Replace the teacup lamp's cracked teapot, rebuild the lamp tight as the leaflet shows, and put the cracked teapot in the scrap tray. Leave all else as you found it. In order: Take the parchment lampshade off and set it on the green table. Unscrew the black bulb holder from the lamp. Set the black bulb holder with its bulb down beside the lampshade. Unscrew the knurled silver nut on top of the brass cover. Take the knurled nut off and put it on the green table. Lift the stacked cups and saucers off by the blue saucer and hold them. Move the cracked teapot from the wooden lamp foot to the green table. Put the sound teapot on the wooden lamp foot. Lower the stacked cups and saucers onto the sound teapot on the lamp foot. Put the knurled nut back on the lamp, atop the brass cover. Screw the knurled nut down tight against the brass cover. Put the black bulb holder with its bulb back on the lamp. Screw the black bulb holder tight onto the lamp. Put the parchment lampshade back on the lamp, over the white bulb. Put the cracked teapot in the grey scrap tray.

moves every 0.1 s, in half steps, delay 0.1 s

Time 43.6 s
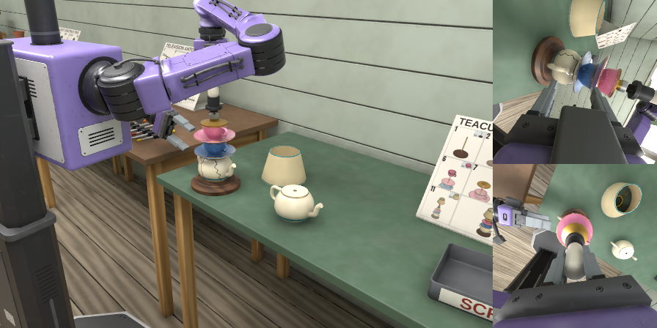C523 R476565551500600500599500516031e509530476 L456611564578540451534408479066e332568603

R498500500500366500500e504548519
R500500500500408500500
R500500500500454500500
hold
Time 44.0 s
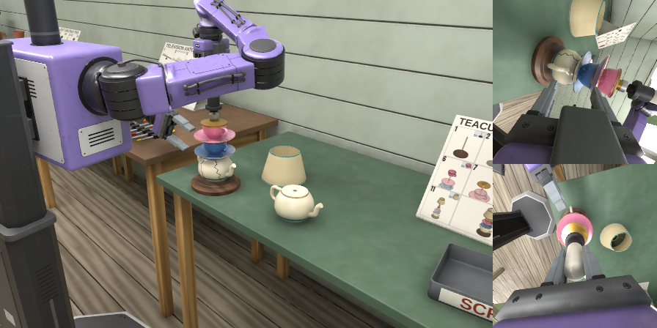C523 R476565551500600500571500571031e509537479 L455611564578540451534408479066e332568603

hold
hold
R500500500500500500511
hold
hold
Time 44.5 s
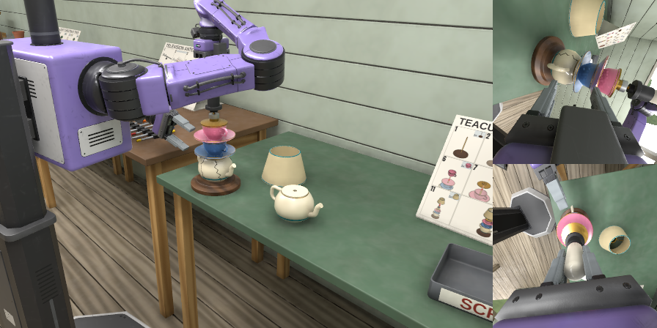C523 R476565551500600500570500571042e509537479 L455611564578540451533408479066e332568603

hold
R500500500500508500500
R500500500500550500500
R500500500500598500500
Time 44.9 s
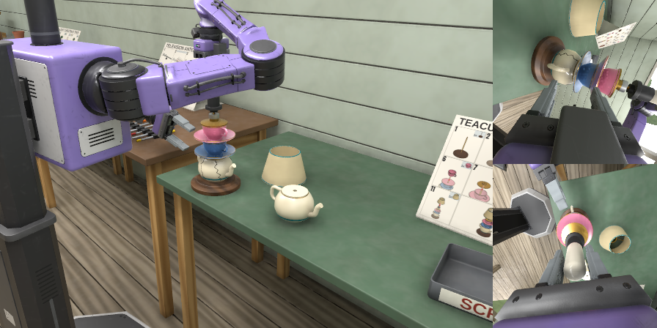C523 R476565551500600500581500558042e509536478 L456611564578540451534408479066e332568604

R500500500500630500500e496458485
R500500500500640500500
R500500500500642500500
R500498500500644500500e490454485
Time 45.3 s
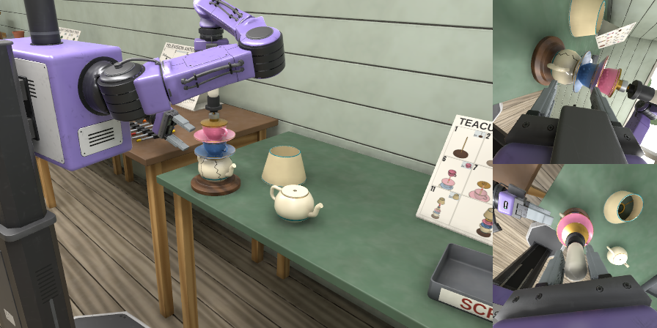C523 R476565551500600500599500487042e508527476 L456611564578540451533408479066e332568603

R500498498500644500500
R498498498500642500500
R500500500500642500500e485456488
R500500500500642498500
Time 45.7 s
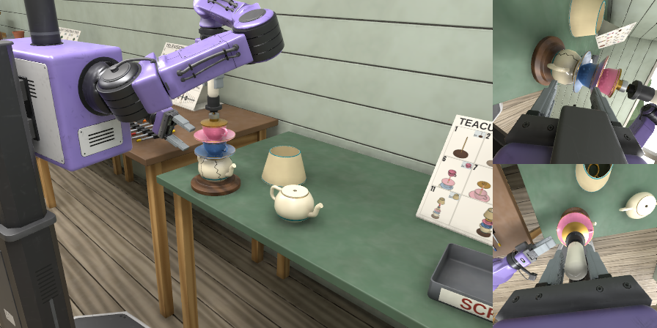C523 R476565551500600500551500414042e506519473 L456611564578540451533408479066e332568603

R500500500500644500500e483458490
R500498500500644500500
R500498500500642500500e477456491
R500498500500642500500
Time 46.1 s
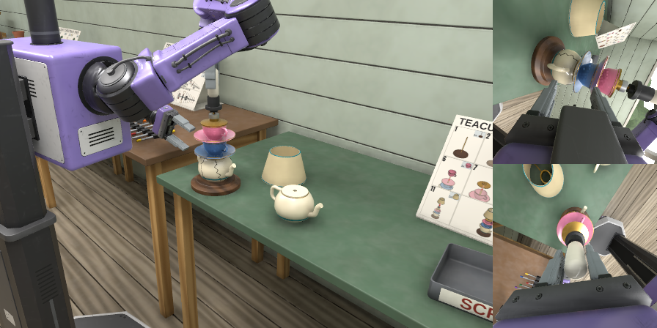C523 R476565551500600500464500407042e502511471 L456611564578540451533408479066e332568603

R500500500500642500500e471454493
R500500500500644500500
R500500500500642500500e464450496
R500498500500642500500
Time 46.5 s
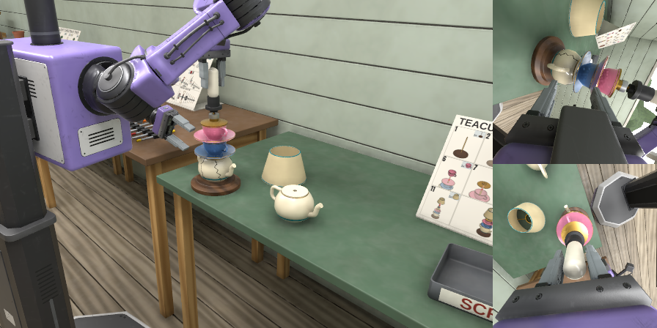C523 R476565551500600500405500469042e496502470 L456611564578540451534408479066e332568603

R498498500500642500500e456450497
R498500498500644500500
R500500498500644500500e446452500
R500498500500642500500
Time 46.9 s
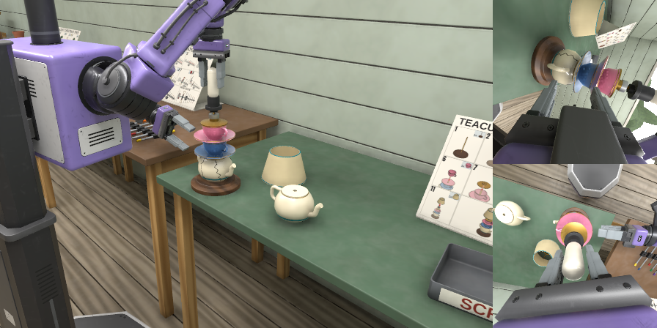C523 R476565551500600500417500555042e487492470 L456611564578540451533408479066e333568603

R500498500500642500500e437454507
R500498500500642500500
R500500500500642500500e428458512
R500500500500642500500
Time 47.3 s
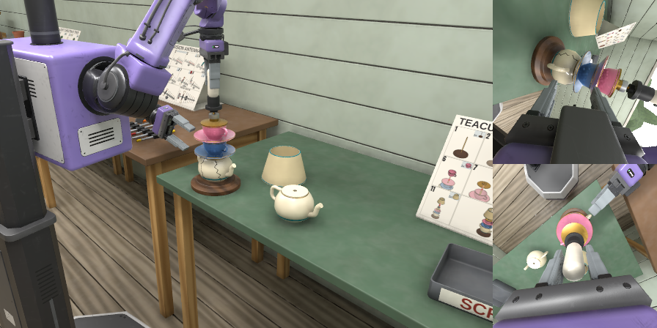C523 R476565551500600500502500600042e474484472 L455611564578540451533408479066e333568603

R500500500500642500500e419468519
R502498500500634498500
R502498500500594498500
hold
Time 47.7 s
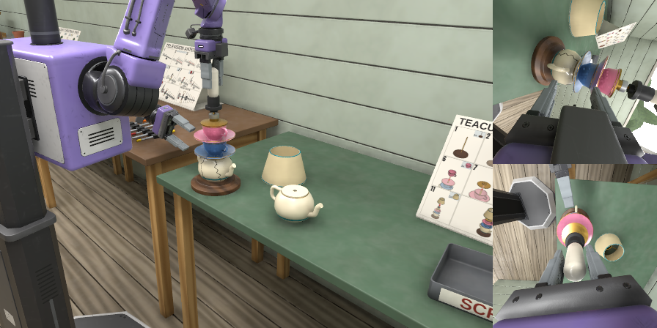C523 R476565551500600500566500575042e460479475 L455611564578540451533408479066e333568603

hold
hold
hold
R498500500500500500485
